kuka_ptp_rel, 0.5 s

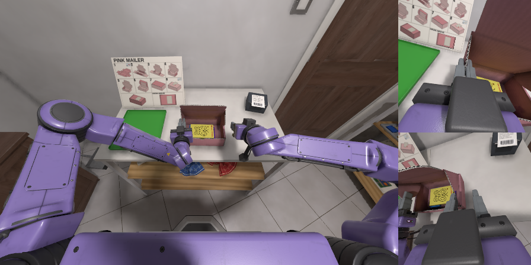R joints 98 65 79 141 -119 -85 113, 496 -168 183, 80 7 -59, 2 -100 -9, 38. L joints 104 20 47 116 -139 -110 169, 570 82 127, 99 7 -12, 7 -100 6, 6. Torso joints 703. Base. Head 0 52. Camera 125 0 612, 62 0 -79, 0 -100 0

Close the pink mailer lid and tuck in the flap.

R: PTP_REL {A1 1.64, A2 -8.46, A3 7.27, A4 -29.32, A5 45.84, A6 5.24, A7 -77.43}
R: GRIP(54.3)
L: PTP_REL {A1 0.11, A2 0.04, A3 0.06, A4 0.09, A5 0.08, A6 0.01, A7 -0.07}
L: GRIP(3.9)
SET_torso({t1 -0.8})
